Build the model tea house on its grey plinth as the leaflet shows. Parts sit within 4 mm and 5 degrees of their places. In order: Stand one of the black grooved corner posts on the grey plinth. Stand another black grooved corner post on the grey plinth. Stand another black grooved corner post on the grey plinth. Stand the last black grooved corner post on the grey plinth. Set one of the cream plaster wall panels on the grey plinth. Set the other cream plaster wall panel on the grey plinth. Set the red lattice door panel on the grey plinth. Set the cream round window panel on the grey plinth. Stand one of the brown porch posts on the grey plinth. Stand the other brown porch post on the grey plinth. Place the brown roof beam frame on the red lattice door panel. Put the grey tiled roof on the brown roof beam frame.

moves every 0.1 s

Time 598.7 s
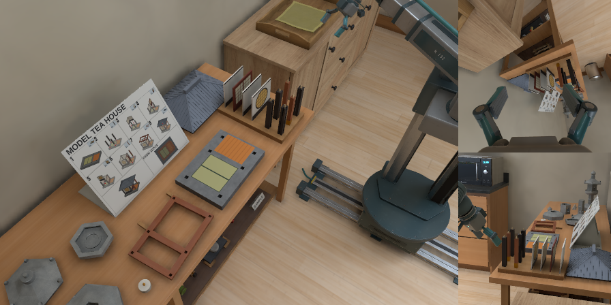C552 R606732594444580478538502408096e653692587

hold
R500500500504495501500
R500500500509487504500
R500500500517475507500
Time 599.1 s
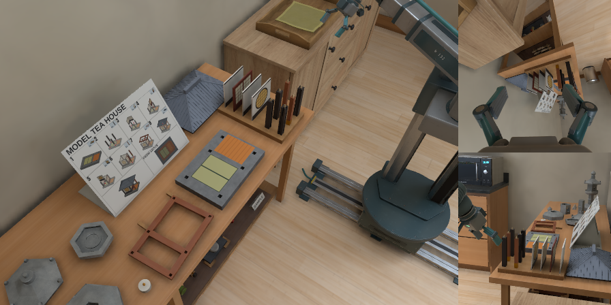C552 R606732594444580478545508411096e653692587

R500500500524464510500
R500500500530457512500
R500500500532454513500
R500500500533453513500
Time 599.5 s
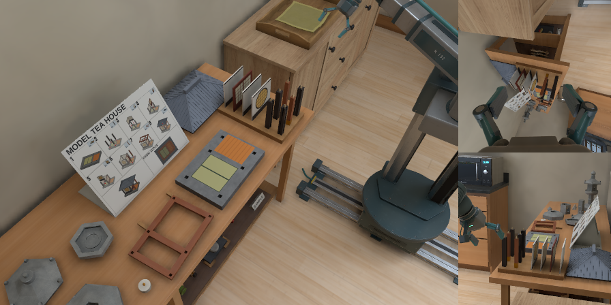C552 R606732594444580478576539449096e653692587

R500500500533453513500
R500500500530456512500
R500500500526463511460
R498500497518474507460
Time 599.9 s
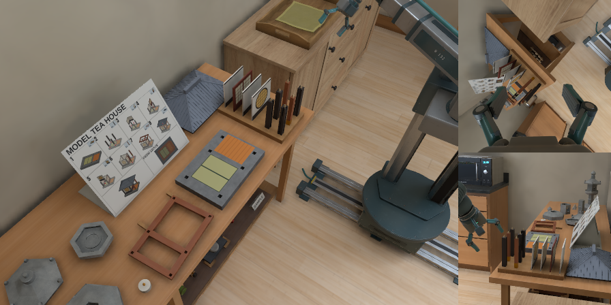C552 R606732594444580478581558505096e653692587

R496500492511485504460
R492500483508491500460
R489500475510492497460
R486499468514490495468
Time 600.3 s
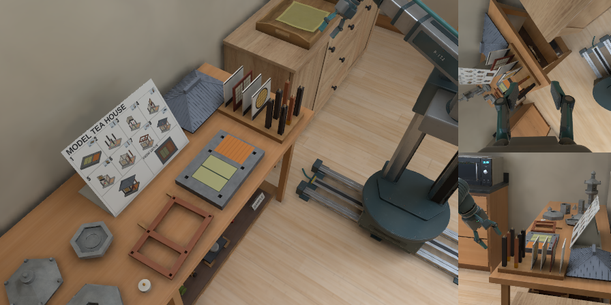C552 R604732589447583481580556522053e650692583

R484499464517487494500
R484499462518486494500
R483499462519485494500
R483499462519485493500
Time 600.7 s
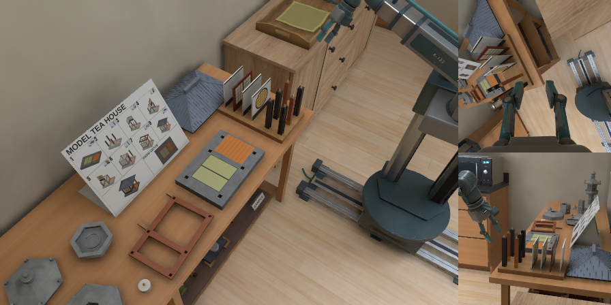C552 R598732577455589491578544545043e642689568

R483498463519485493500
R483499463519485493500
R483499463519485494500
R483499462519485494500
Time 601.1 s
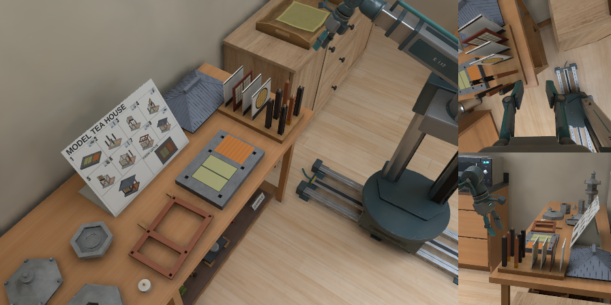C552 R592731564463593504571525565043e634686552

R483499462519485494500
R483499463518486494500
R483499464517487494500
R485498468513490496500
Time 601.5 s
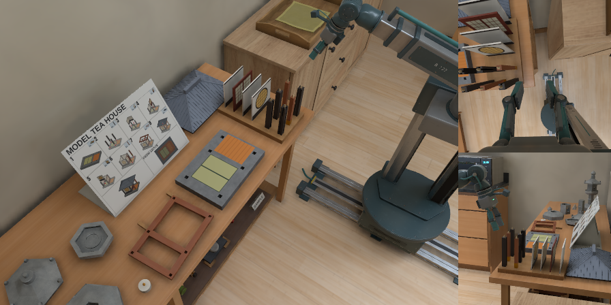C552 R586731552469593518561505579042e627686535

R488499474508494497500
R492499483
R496500491
hold
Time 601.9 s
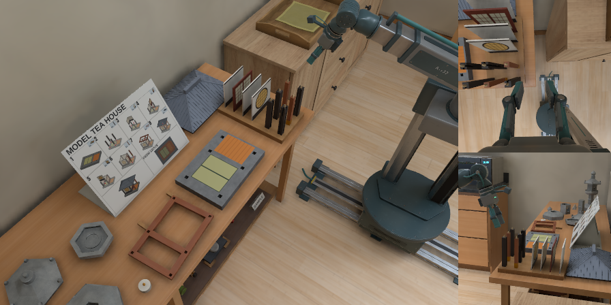C552 R584730547470593522558500581043e623686527

hold
hold
R497501495
R492503489
R483507476501500500500
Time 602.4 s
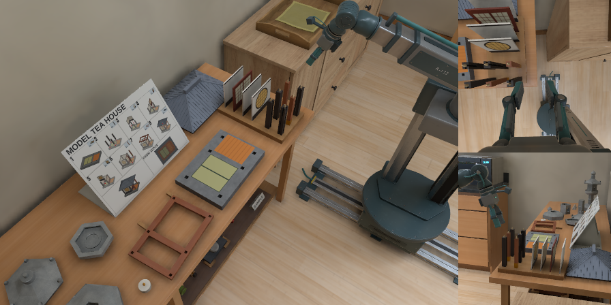C552 R582731544470593521558500581043e623686526

R476511465501500501500
R468514453
R464516446
R461516442501501501500
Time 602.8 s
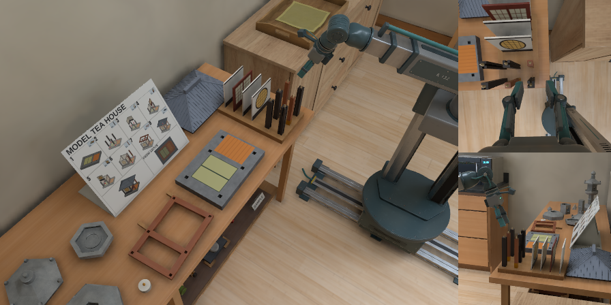C552 R572735530469592523558500581043e615689515

R460517441
R460518441501501502500
R462520443
R468524451
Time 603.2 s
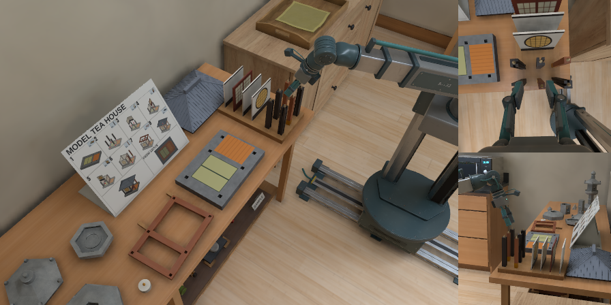C552 R559742511468592524559499581043e603694498

R475528462
R485533477
R493535489
R498531497
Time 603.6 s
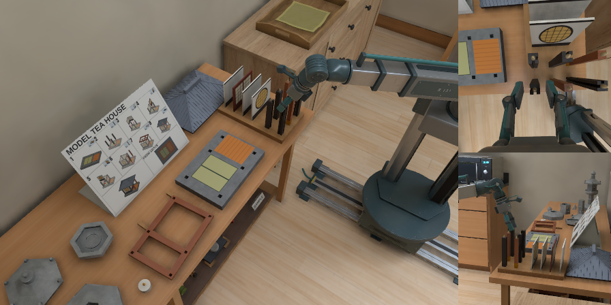C552 R553752503468592524559500581043e596703490

R500525500
hold
R500507500
hold
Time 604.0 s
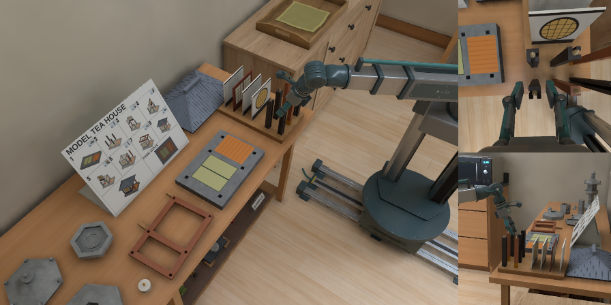C552 R553757503468592524559500581043e597708490

hold
R500500500
hold
R500500500500500500460
R500500500500500500460
R500500500500500500460
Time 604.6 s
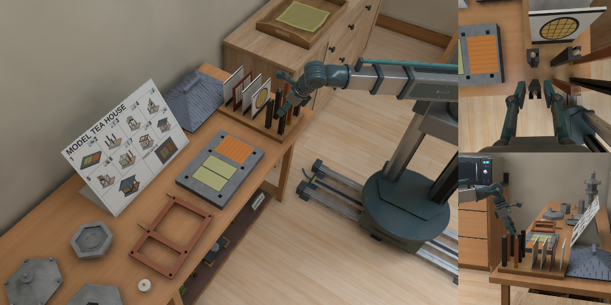C552 R553757503468592524559500581028e597708490

R500500500500500500466
hold
hold
R500497500
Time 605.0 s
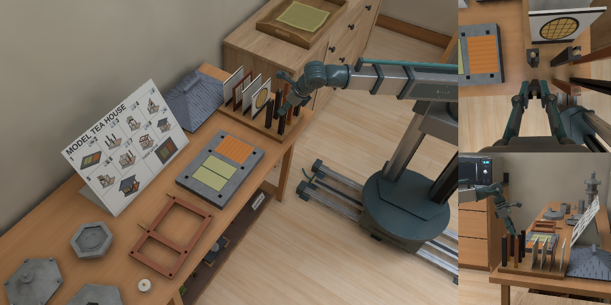C552 R553757503468592524559500581019e597708490

R500491500
R500482500
R500473500
R497468499
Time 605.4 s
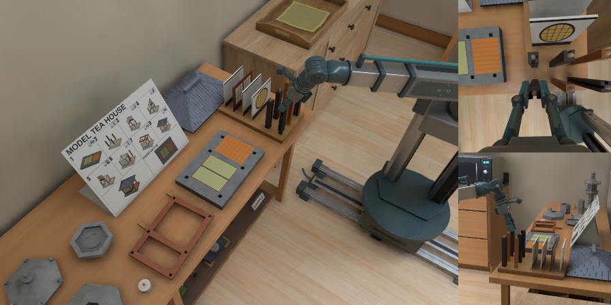C552 R553751503468592524559500581019e596704490

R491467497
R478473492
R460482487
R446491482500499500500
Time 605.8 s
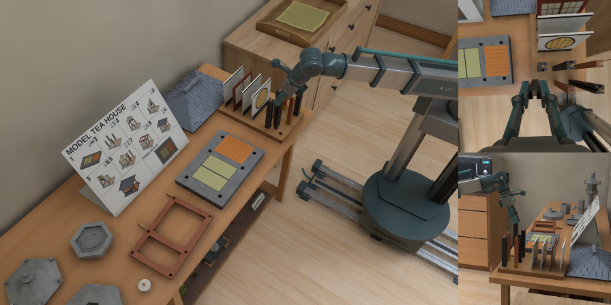C552 R545743500468592524559500581019e590696488

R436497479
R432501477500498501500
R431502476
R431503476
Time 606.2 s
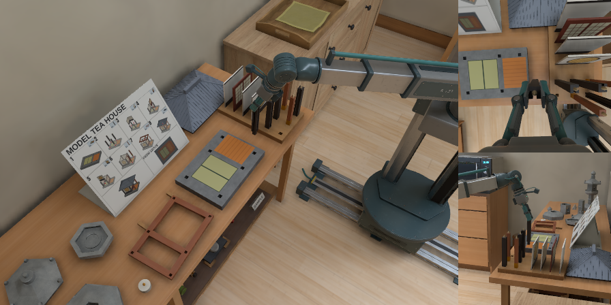C552 R523743493467591523558500582019e569695483

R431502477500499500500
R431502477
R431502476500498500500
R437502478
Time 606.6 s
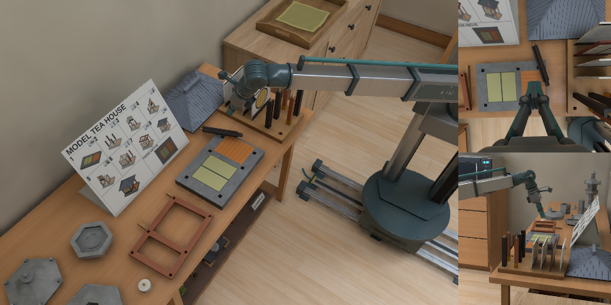C552 R500744486467592523557500582000e546695476

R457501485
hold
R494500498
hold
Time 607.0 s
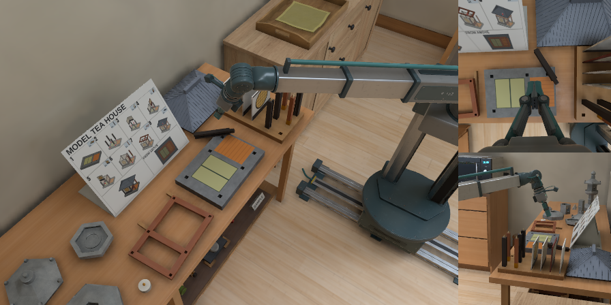C552 R492744483467591523556500583000e535695473

R500500500
R500500500500500500540
R499502502
R497506504500499499500
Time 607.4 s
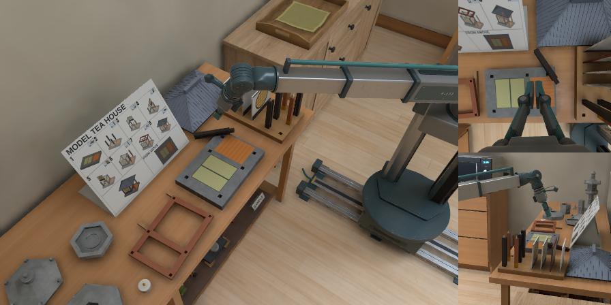C552 R492744483467591523556500583008e535695473

R494514508498497498500
R491522512496493496500
R488530517493489493500
R486536520491485491500
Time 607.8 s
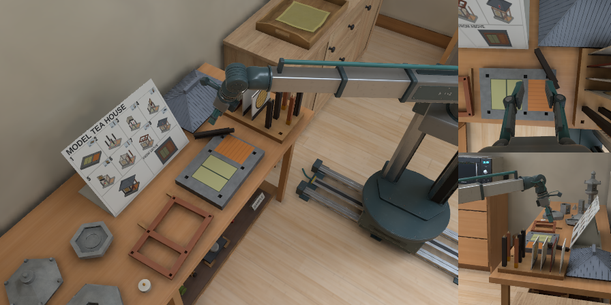C552 R489751487470594516549501587040e532700479

R485540522490483490500
R484541523490482489500
R484542523490482489500
R484542523490482489500
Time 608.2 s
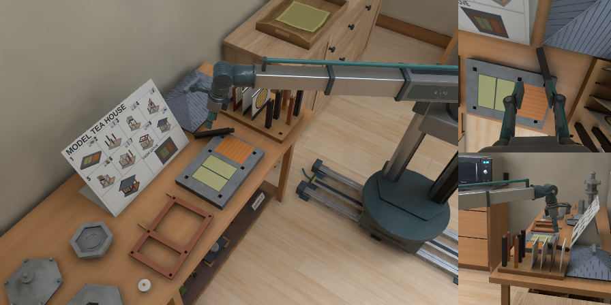C552 R484765495480598500531507595040e521709493

R485540523490484490500
R486536521491486491500
R488529517493490493500
R491522512496494496500
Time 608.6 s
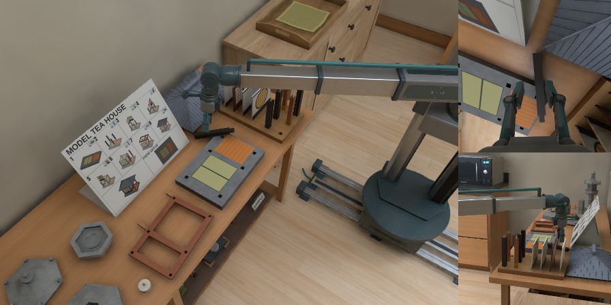C552 R479777501491599488517514598040e510720506

R494514508498497498500
hold
hold
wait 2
R500503500501500500500
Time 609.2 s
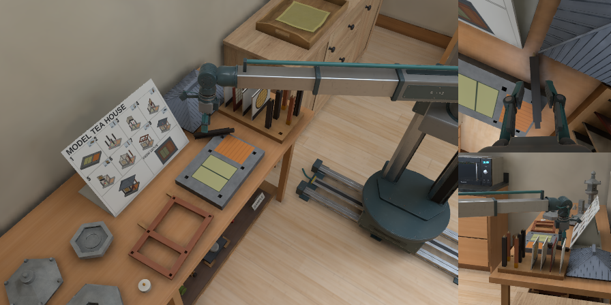C552 R478779503492599486516515598040e508723509

R500506499501499500500
R500513499
R499518498501498500500
R498523497
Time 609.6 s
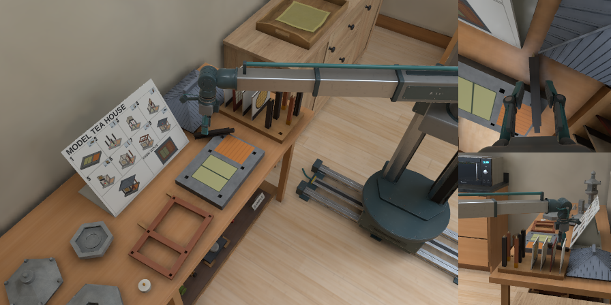C552 R478783503492599487515514598040e508726508

R498523497501499500500
R498520497
R499515499
hold
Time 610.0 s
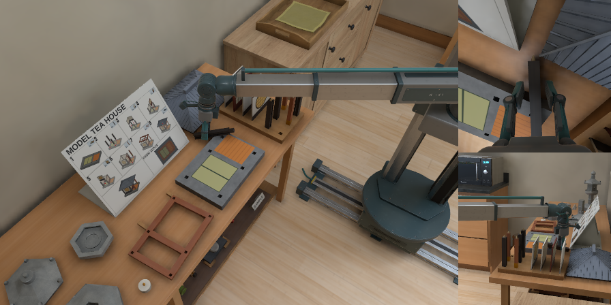C552 R478790502492599488514513598040e507732507

R500503500
hold
R500500500500500500460
hold
hold
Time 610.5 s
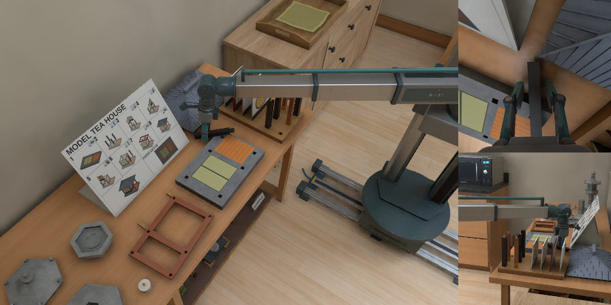C552 R477790502492599488514513598039e507733507

hold
hold
hold
hold
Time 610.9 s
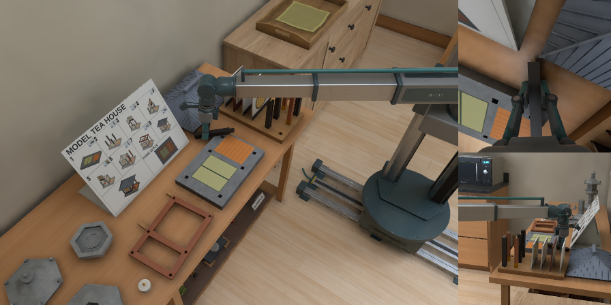C552 R477790502492599488514513598020e507733507

hold
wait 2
R500494500
R500487500
R500476500
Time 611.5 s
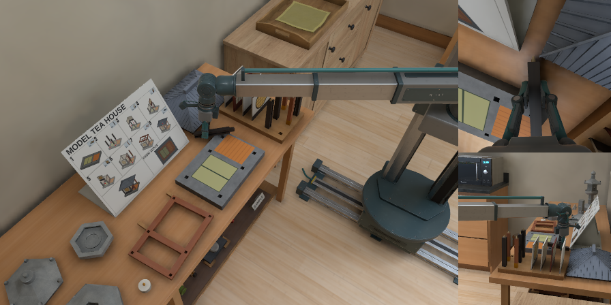C552 R477788502492599488514513598020e507732507

R501468499500499500500
R502465496500495501500
R504466492499489502500
R505474488499483504500
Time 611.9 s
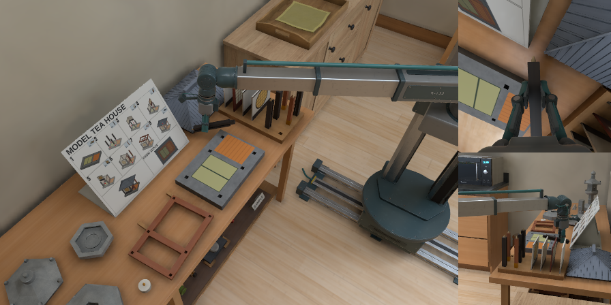C552 R478777500492599487507513599020e507722506

R507483484498479505500
R508491481498477506500
R509495480498476506500
R510498479498476506500
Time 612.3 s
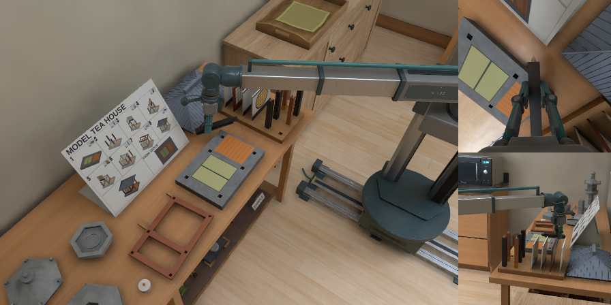C552 R481774494489598483480515597020e511718503

R510500479498476506500
R509502478498476506500
R509503479498475506500
R509504479498475506500
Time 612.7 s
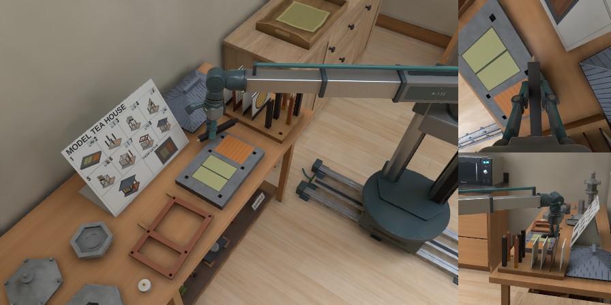C552 R484774487488597478453514587020e515719500

R510505480498476506500
R510506480498476506500
R510506479498476507500
R509507479498476507500
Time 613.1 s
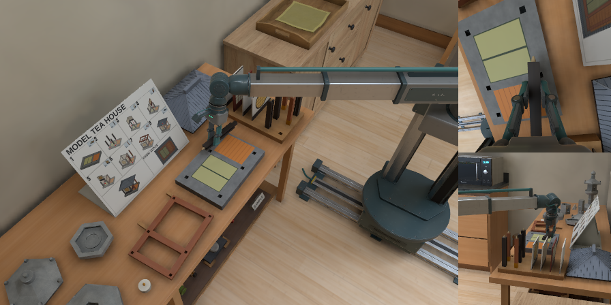C552 R487776480488595472430512570020e518722496

R509507479499476506500
R509507480499476506500
R509507480499476506500
R510507480498476506500
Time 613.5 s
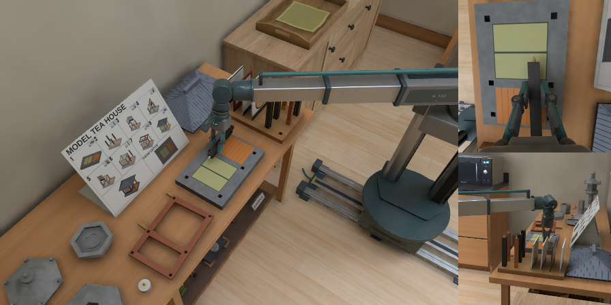C552 R490779474490594468413507548020e520724492

R510507480498476506500
R510507479498477506500
R510507479498478505500
R509506480499484504500
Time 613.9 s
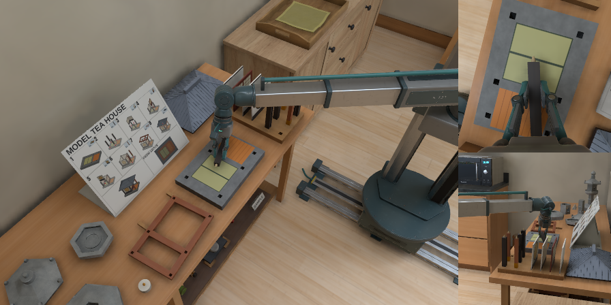C552 R493781467492593464403501524020e522727489

R508506483499490502500
R505504489
hold
hold
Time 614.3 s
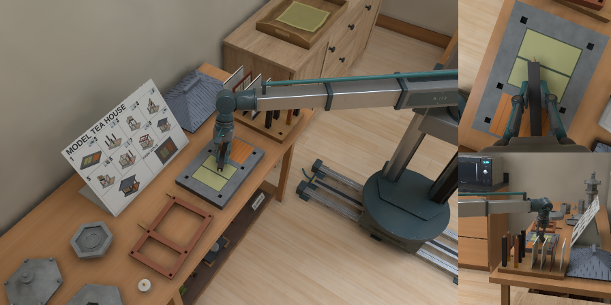C552 R494782463493592463402500518020e523729485

hold
R500502500
R500503500498500501500
R500506500497500501500
R500508500495500501500
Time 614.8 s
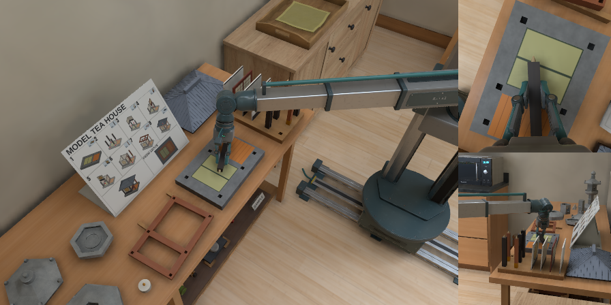C552 R495783463493592461402500518020e524730486

R500508500
R500507499
R500504500
hold
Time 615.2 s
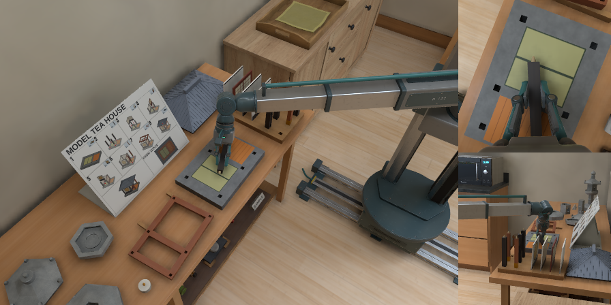C552 R494786463492591458402500518020e524733487

R500501500
hold
hold
R500500500499500500521
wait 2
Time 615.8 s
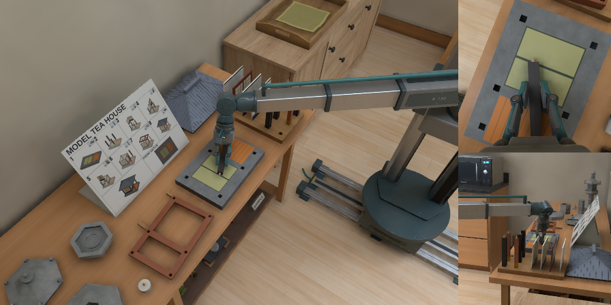C552 R494786463492590458402500518027e524733488

hold
hold
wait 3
R500499498502500500500
R500498497505500499500
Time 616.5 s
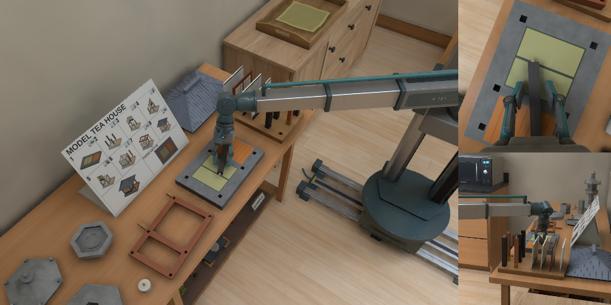C552 R494786463492590458402500518041e524733488

R499496495510500499500
R499496495515500498500
R499496495520500497500
R499497494523500496500
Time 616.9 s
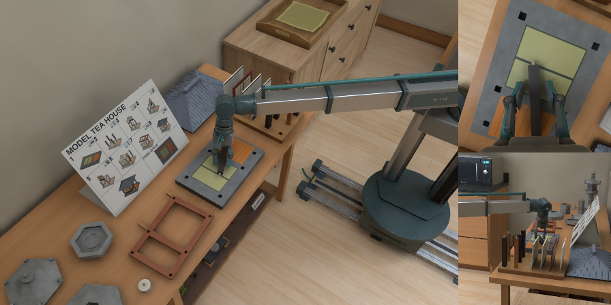C552 R494784461494596471402500518041e522729480

R499498493524500496500
R499499493524500496500
R499499493524500496500
R498499493524500496500
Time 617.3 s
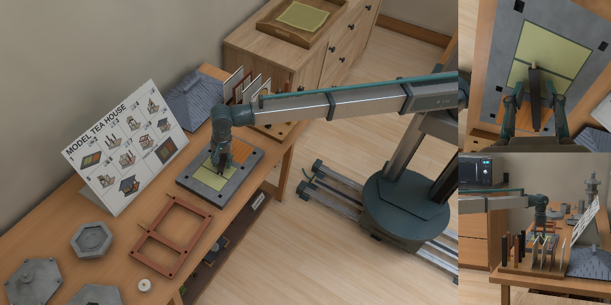C552 R494784459499600498402500518041e519727464

R498499493525500496500
R499500493525500496500
R499500493525500496500
R499501493524500496500
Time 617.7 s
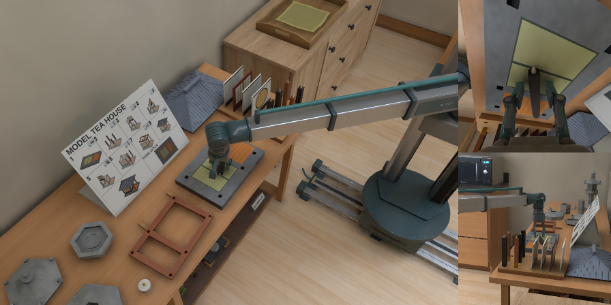C552 R493784457504597526402500518041e515728448

R499501492524500496500
R499501493524500496500
R499501493523500496500
R499502494521500496500
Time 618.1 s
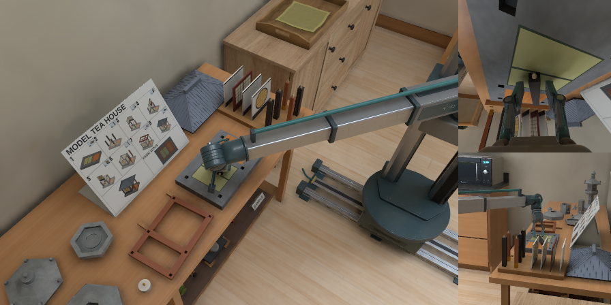C552 R493784455509586551402500518041e512734433

R499503494516500497500
R499504495511500498500
R499503497
R500502498
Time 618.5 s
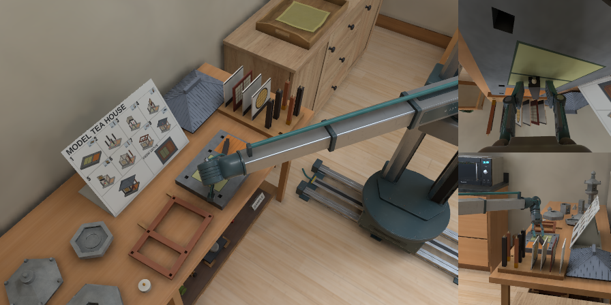C552 R493785453511577563402500518041e510740425

hold
hold
hold
R500500500500500500460
hold
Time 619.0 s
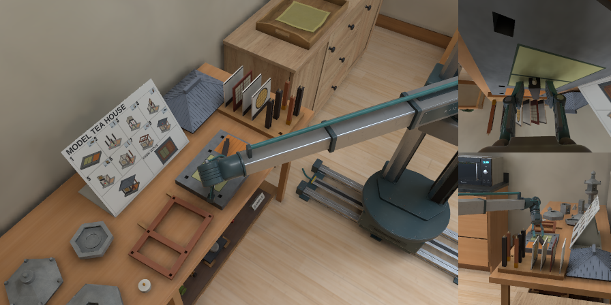C552 R493785453511577563402500518040e510740425

hold
hold
hold
hold
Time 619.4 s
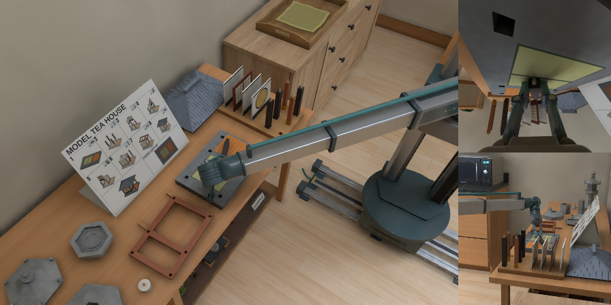C552 R493785453511577563402500518020e510740424

hold
hold
R500497500
R500491500
R500483500
